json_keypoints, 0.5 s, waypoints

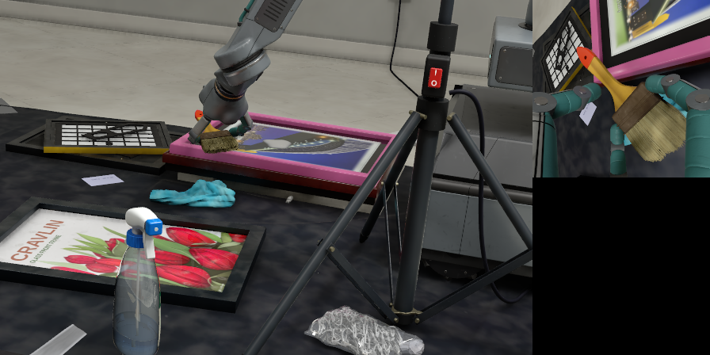R 691 14 152, 37 -62 -70, -50 50 -71, 62, tips 0 -34 145, 38 16 146, -39 16 146. Camera 207 1653 626, 21 -93 -32, -97 -24 8
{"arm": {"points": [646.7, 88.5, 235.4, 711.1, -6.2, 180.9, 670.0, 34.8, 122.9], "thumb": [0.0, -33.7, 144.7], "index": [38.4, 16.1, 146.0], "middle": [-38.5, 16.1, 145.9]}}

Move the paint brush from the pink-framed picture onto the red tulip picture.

{"arm": {"points": [587.7, 233.5, 198.6, 686.6, 198.8, 131.2, 637.5, 210.4, 86.7], "thumb": [0.0, -34.0, 144.3], "index": [22.7, 13.1, 142.9], "middle": [-23.3, 13.5, 142.8]}}
